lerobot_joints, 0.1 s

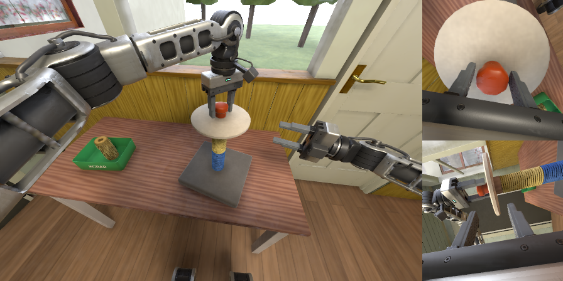R joints 34 71 -53 104 -5 41 -19, 449 -182 322, 36 93 0, 0 0 -100, 50. L joints 97 4 -84 61 -87 99 -88, 517 -3 351, 0 0 -100, -58 82 0, 56. Torso joints 424. Base. Head 3 44. Camera 122 5 601, 71 4 -70, 6 -100 0
{"right_j1.pos": 34.1, "right_j2.pos": 71.2, "right_j3.pos": -53.3, "right_j4.pos": 104.2, "right_j5.pos": -5.2, "right_j6.pos": 40.8, "right_j7.pos": -19.2, "right_grip.pos": 45, "left_j1.pos": 96.8, "left_j2.pos": 4.3, "left_j3.pos": -84.4, "left_j4.pos": 60.9, "left_j5.pos": -86.9, "left_j6.pos": 98.7, "left_j7.pos": -87.7, "left_grip.pos": 51, "t1.pos": 424.5, "forward.pos": 0.0, "left.pos": 0.0, "turn_left.pos": 0.0, "pan.pos": 3.5, "tilt.pos": 44.4}

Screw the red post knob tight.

{"right_j1.pos": 34.1, "right_j2.pos": 71.1, "right_j3.pos": -53.3, "right_j4.pos": 104.2, "right_j5.pos": -5.2, "right_j6.pos": 40.8, "right_j7.pos": -19.2, "right_grip.pos": 45, "left_j1.pos": 97.0, "left_j2.pos": 4.4, "left_j3.pos": -84.7, "left_j4.pos": 60.9, "left_j5.pos": -86.5, "left_j6.pos": 98.5, "left_j7.pos": -60.2, "left_grip.pos": 51, "t1.pos": 424.5, "forward.pos": 0.0, "left.pos": 0.0, "turn_left.pos": 0.0, "pan.pos": 3.6, "tilt.pos": 44.3}
